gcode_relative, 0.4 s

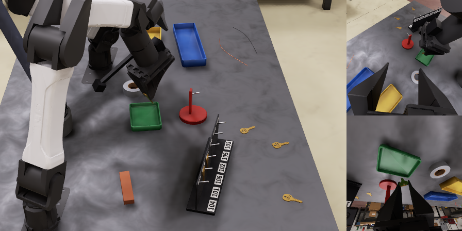R 227 77 63, 30 28 -91, -71 70 -2, 20. L 223 221 157, 52 -51 -68, -76 -65 -9, 75. Camera 398 -1070 868, -7 80 -60, 100 9 0

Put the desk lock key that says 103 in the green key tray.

T1 G91 G1 X-0.9 Y-3.7 Z-10.9 A-0.1 B0.4 C0.1 S18.8
